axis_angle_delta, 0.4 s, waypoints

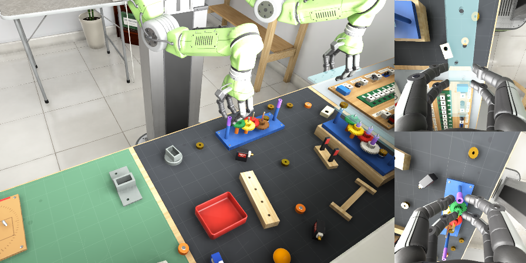R 420 -51 105, -1 4 -100, -97 -26 0, 18, tips 19 -17 146, 18 16 147, -18 10 145, -18 -12 145. L 427 396 148, 0 -1 -100, -100 1 0, 38, tips 19 26 146, 18 -27 146, -18 -27 146, -18 26 145. Base. Camera 952 -526 688, -61 39 -69, 50 87 6

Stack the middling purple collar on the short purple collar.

right position: -0.1 0.1 1.3; rotation: -0.08 0.03 1.00 0.2; gripper: 3.0; thumb: 0.0 -0.6 0.0; index: 0.0 0.7 0.0; middle: 0.0 1.2 0.2; ring: 0.0 -1.1 0.2
left position: 0.0 0.0 0.0; rotation: 0.99 -0.15 0.00 0.1; gripper: 2.3; thumb: 0.0 -2.2 -0.8; index: 0.0 3.5 -1.5; middle: 0.0 3.5 -1.5; ring: 0.0 -3.3 -1.4
base: 0.0 0.0 0.0
